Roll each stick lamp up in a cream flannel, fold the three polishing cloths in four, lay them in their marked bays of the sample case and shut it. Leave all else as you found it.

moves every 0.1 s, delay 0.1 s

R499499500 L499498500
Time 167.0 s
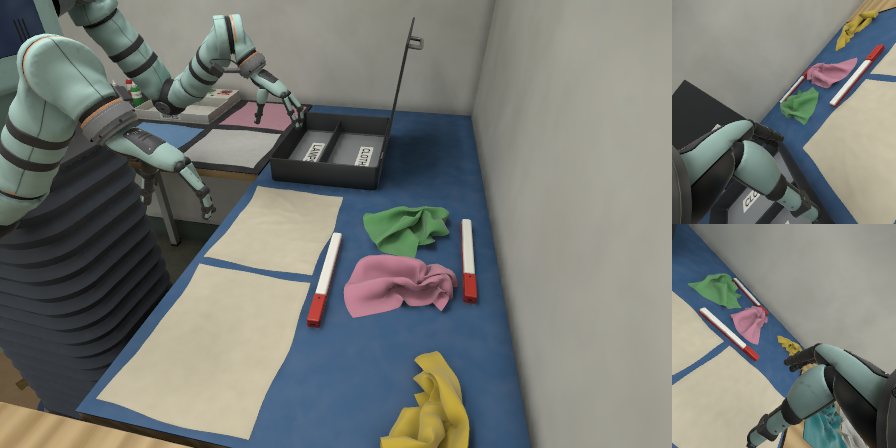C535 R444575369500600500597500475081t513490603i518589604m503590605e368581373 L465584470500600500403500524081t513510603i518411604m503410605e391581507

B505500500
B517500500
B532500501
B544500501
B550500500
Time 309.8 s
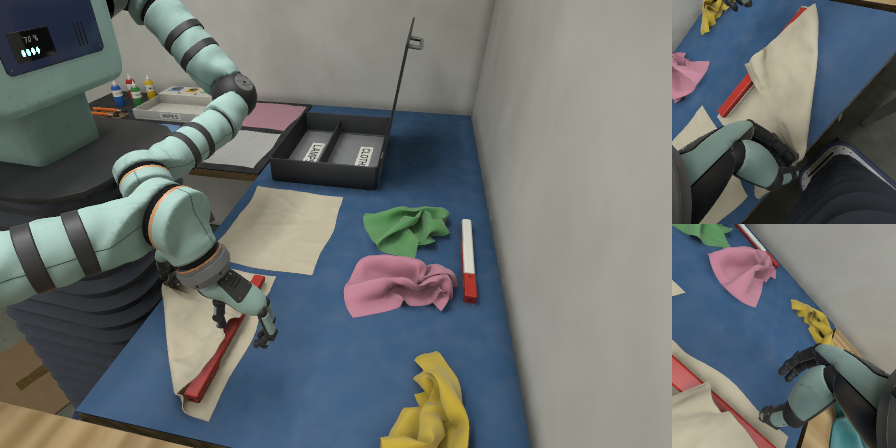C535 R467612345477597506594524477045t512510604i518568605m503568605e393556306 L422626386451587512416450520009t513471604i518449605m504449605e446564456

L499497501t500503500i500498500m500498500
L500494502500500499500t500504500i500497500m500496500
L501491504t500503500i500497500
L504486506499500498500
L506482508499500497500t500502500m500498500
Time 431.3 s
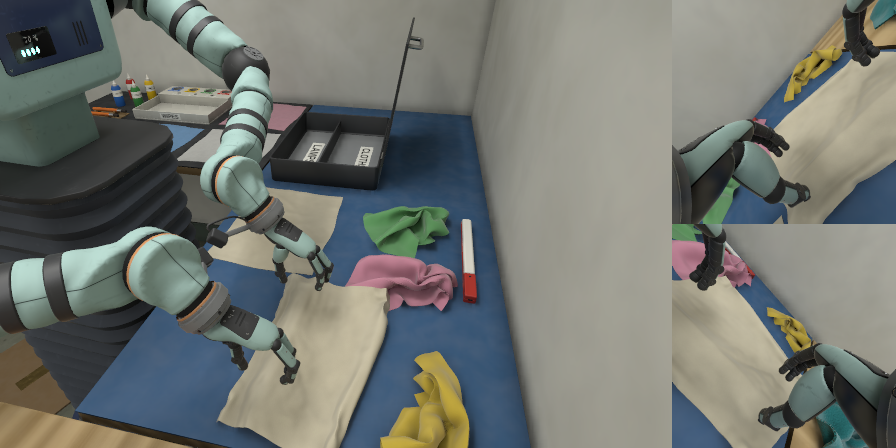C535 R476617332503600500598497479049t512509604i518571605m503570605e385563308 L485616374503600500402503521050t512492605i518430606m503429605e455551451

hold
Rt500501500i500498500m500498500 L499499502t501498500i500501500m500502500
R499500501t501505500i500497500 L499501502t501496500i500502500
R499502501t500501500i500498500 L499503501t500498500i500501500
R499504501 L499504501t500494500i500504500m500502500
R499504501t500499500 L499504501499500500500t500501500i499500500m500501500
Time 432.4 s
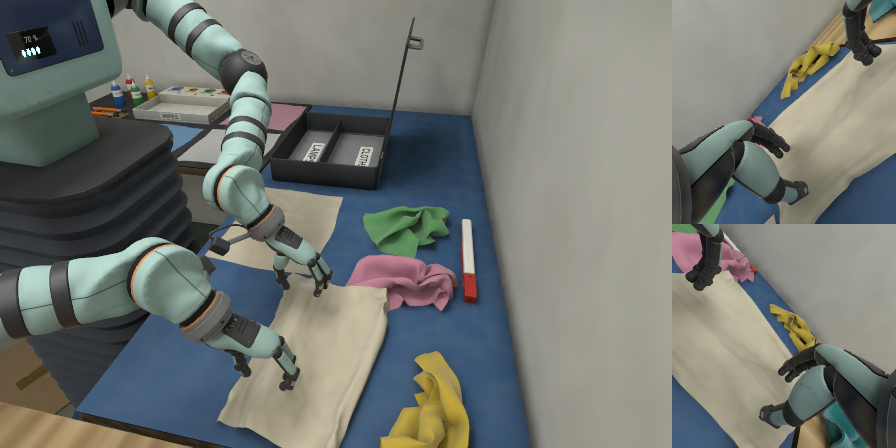C535 R476621333503600500598497479042t513513605i518567605m503568605e385564309 L485621374503600499402503521043t513488604i518433606m503432605e454553451

R499504501 L499504501
R499504501t500498500i500501500 L499504502
R499504501 L500504502
R500504501 L500504501
R500504501 L499504501
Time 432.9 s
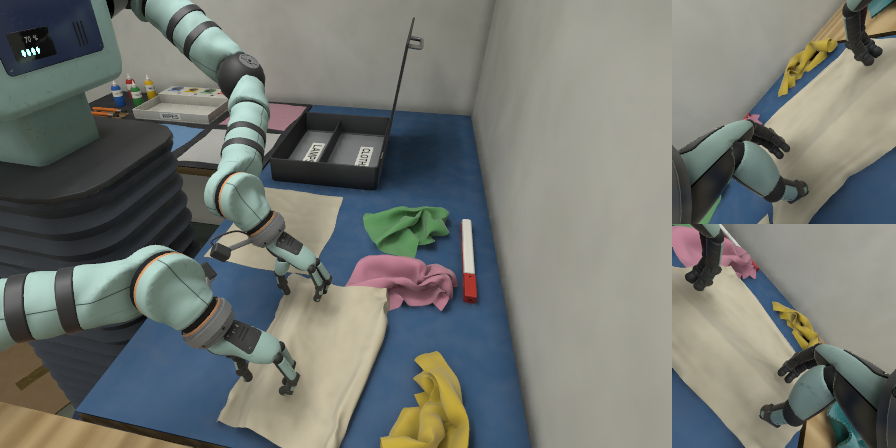C535 R476624333503600500598497479042t513512605i518566605m503567605e384565310 L485624374503600499402503521042t513488605i518433606m503433605e453554450

R499504501 L499504501
R499504501 L499504501
R499503501 L499504501
R499503501 L499503501
R500503501 L499503502
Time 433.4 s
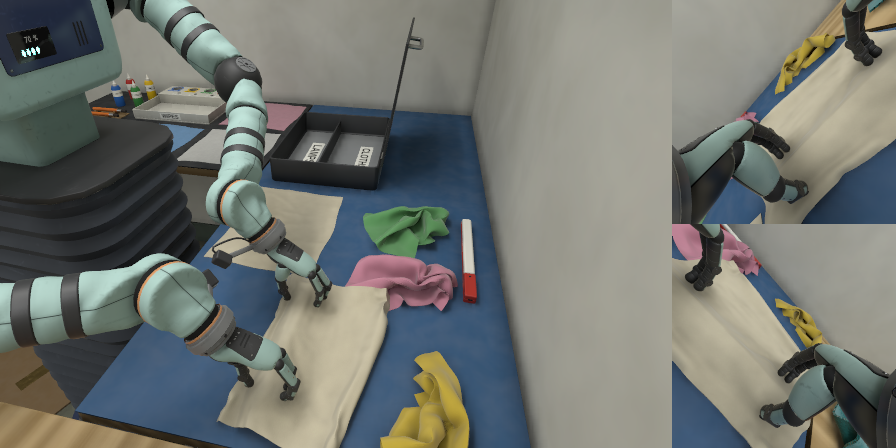C535 R476627332503600500598497479042t513512605i518566605m503567605e385566311 L485627374503600499402503521042t513488605i518433606m503433605e451555449

R500502502
L500500501
R499498501
L499498501
hold
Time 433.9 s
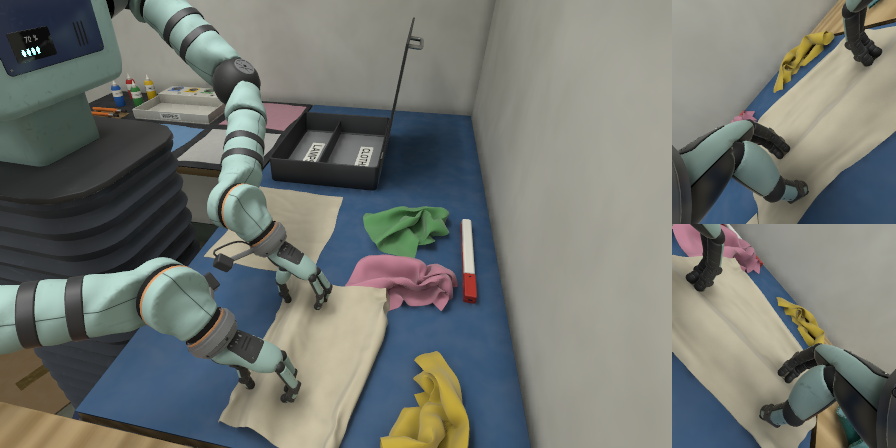C535 R476628333503600500598497479042t513512605i518566605m503567605e385567312 L485628374503600499402503521042t513488605i518433606m503433605e451556448

hold
Rt500502500i500499500m500499500 Lt500498500i500502500m500501500
Rt500508499i500495499m500497499 Lt500493499i500505499m500503499
Rt501513498i500492499m500496499 Lt501487498i500508499m500505499
Rt501514498i499491499m500495499 Lt501486498i500509499m500505499
Rt501511498i499492499m500495500 Lt501489498i500508499m500505499
Rm500495500 Lm500505500
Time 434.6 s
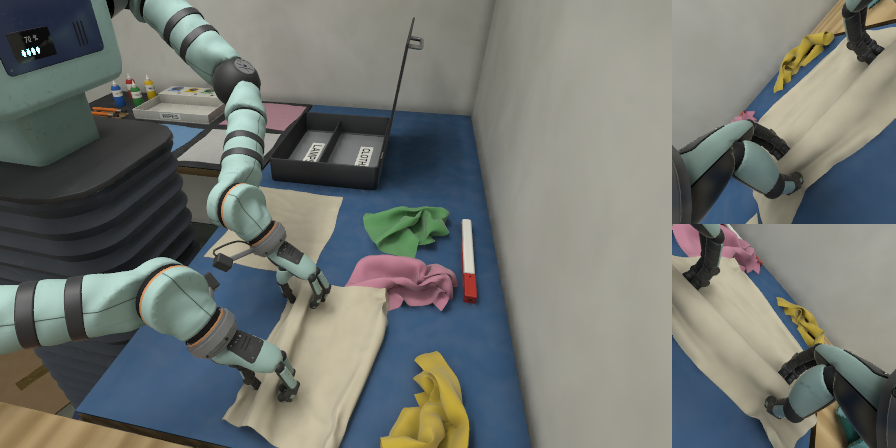C535 R476628333503600500598497479024t513524603i518559605m503562604e385567312 L485628374503600499402503521024t514476603i518441605m503438604e451556448

Rt500507499i500493499m500495500 Lt500493499i500507499m500505500
hold
Rt500509498i500492498m500496499 Lt500491498i500508498m500504499
Rt501510497i500491498m500495499 Lt500489497i500509498m500505499
Rt500497501i500501501m500499501
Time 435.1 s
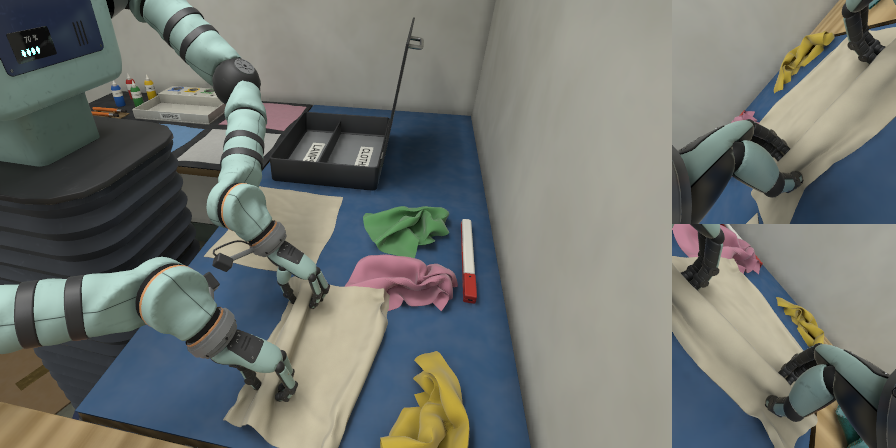C535 R476628333503600500598497479022t513523604i517558605m503559605e385567312 L485628374503600499402503521022t514477604i518442605m503442605e451556448

Rt500499500m500501500 Lt499502501i500499501m500500501
Rt500505499i500497499m500498499 Lt499497500i500502500
Rt500499501i500498500m500499500 Lt500492498i499505499m500503499
Rt500504500i500495499m500498500 Lt501486496i499509497m500505498
Rt500509498i500493498m501496499
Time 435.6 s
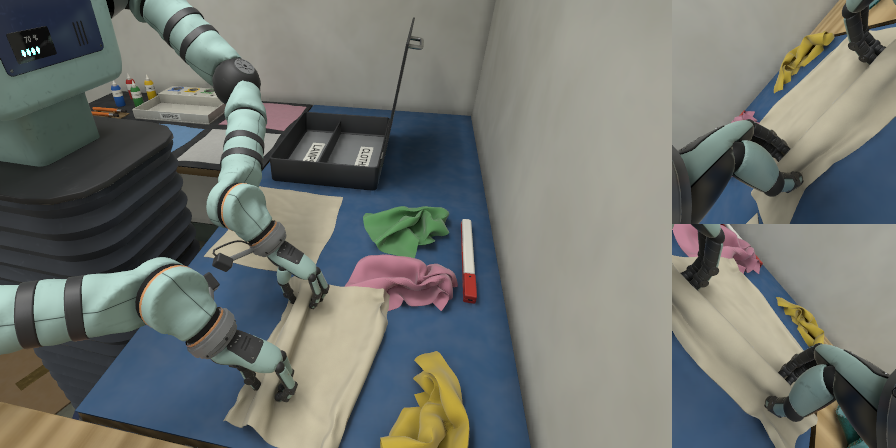C535 R476628333503600500598497479023t513522604i518558605m503558605e385567312 L485628374503600499402503521022t513477604i518442605m503442605e451556448

Rt501514496i500490497m501495498 Li500509498
hold
Rm500495499 Lt500497500i500501500m500501500
Lt500492498i500504499m500503499
Lt501486496i500508498m500505499
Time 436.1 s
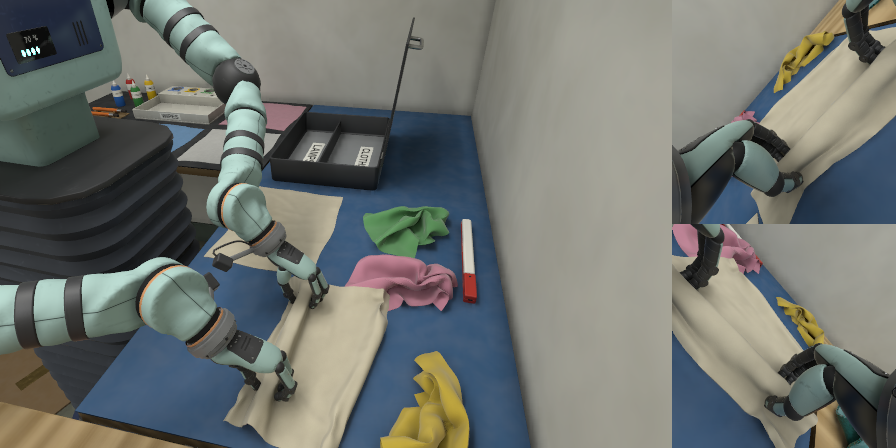C535 R476628333502600500598498479022t513523604i518557605m504558605e385567312 L485628374503600499402503521023t513477604i518442605m503442605e451556448

hold
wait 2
Lt500499500i499500500m500501500
Lt500494498i500503499m500502499
Lt501489497i500507498m500504498
Lt501486496i500509498m500505498
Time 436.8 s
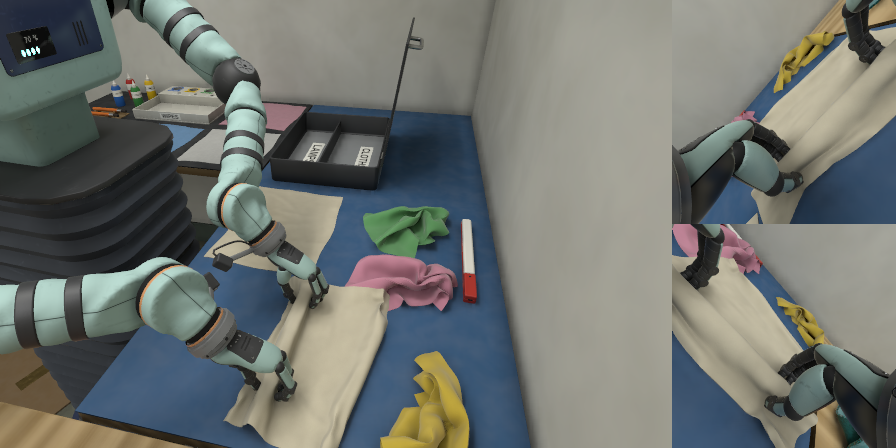C535 R476628333502600500598497479022t513523604i518557605m504558605e385567312 L485628374503600499402503521023t513477604i518442605m503442605e451556448

hold
hold
hold
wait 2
L499499500
hold
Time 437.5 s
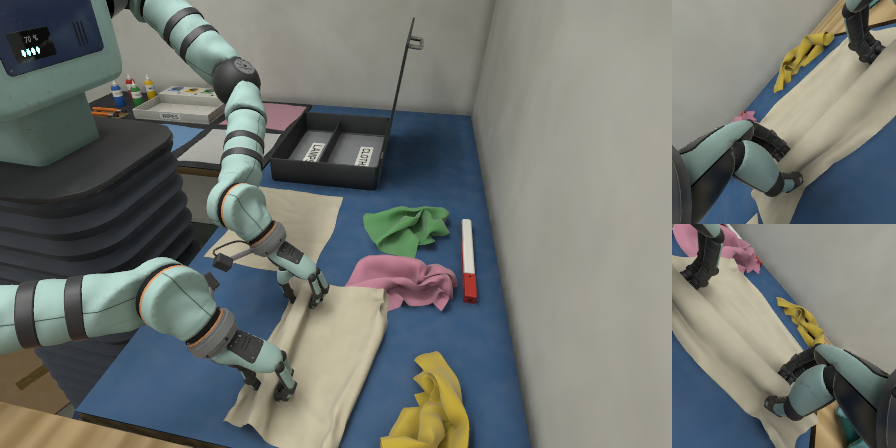C535 R476628333502600500598497479022t513523604i518557605m504558605e385567312 L485628374503600499402503521022t513477604i518442605m503442605e451556448

hold
R500495501 L500495501e503495499
R500491500 L500491501
R500487501 L501487501
R500485501499501500500 L501484501
